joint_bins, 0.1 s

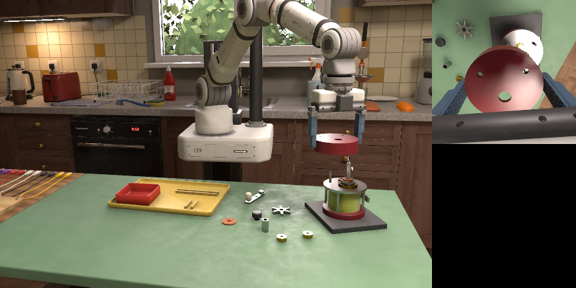R joints -36 43 69 0 68 17, 591 388 206, 0 0 -100, -34 94 0, 103. Torso joints 535. Base. Camera 1568 271 438, -96 -17 -24, -17 99 -2

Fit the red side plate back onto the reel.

126 129 129 128 126 130 217 128 128 128 128
